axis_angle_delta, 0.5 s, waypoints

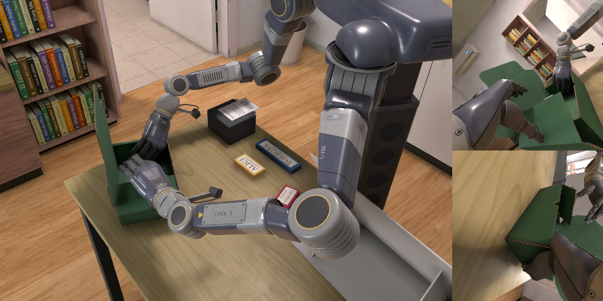R 532 -146 22, 67 -6 -74, 0 100 -9, 6, tips 12 37 123, 21 57 124, 4 58 124, -12 59 121, -28 61 109. L 521 91 134, 37 -57 -73, -27 69 -68, 96, tips 15 8 124, 21 -103 125, 4 -103 126, -12 -104 122, -28 -102 103. Base. Camera 447 888 903, -12 -75 -65, -98 17 -1

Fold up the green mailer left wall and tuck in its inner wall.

right position: 0.0 0.1 -1.1; rotation: 0.26 -0.75 0.61 1.5; gripper: 0.0; thumb: 0.4 1.3 -0.4; index: 0.0 -0.5 -0.2; middle: 0.0 -0.1 0.0; ring: 0.0 0.1 0.0; little: 0.0 -0.1 0.0
left position: -0.1 2.9 -1.3; rotation: -0.33 -0.42 0.84 2.6; gripper: 9.5; thumb: 0.1 -0.2 0.0; index: 0.0 0.0 0.0; middle: 0.0 0.0 0.0; ring: 0.0 0.0 0.0; little: 0.1 0.0 0.1
base: 0.0 0.0 0.0
